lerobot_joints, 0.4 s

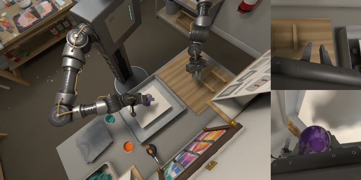R joints 66 63 -84 123 -39 -13 6, 483 -232 133, 37 56 -74, -63 -44 -64, 59. L joints 95 19 -116 92 -39 -19 -51, 654 71 145, 49 -30 -82, -51 -86 0, 24. Torso joints 772. Base. Camera 645 -405 915, -33 21 -92, 78 62 -14
{"right_j1.pos": 66.3, "right_j2.pos": 63.3, "right_j3.pos": -84.3, "right_j4.pos": 122.7, "right_j5.pos": -39.0, "right_j6.pos": -13.4, "right_j7.pos": 5.8, "right_grip.pos": 54, "left_j1.pos": 95.3, "left_j2.pos": 18.7, "left_j3.pos": -116.0, "left_j4.pos": 91.7, "left_j5.pos": -38.8, "left_j6.pos": -18.6, "left_j7.pos": -51.4, "left_grip.pos": 22, "t1.pos": 772.1, "forward.pos": 0.0, "left.pos": 0.0, "turn_left.pos": 0.0}

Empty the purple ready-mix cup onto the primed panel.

{"right_j1.pos": 70.4, "right_j2.pos": 63.1, "right_j3.pos": -87.7, "right_j4.pos": 124.1, "right_j5.pos": -42.5, "right_j6.pos": -12.7, "right_j7.pos": -21.6, "right_grip.pos": 52, "left_j1.pos": 95.4, "left_j2.pos": 18.7, "left_j3.pos": -115.9, "left_j4.pos": 91.8, "left_j5.pos": -38.9, "left_j6.pos": -18.6, "left_j7.pos": -51.4, "left_grip.pos": 22, "t1.pos": 771.2, "forward.pos": 0.0, "left.pos": 0.0, "turn_left.pos": 0.0}
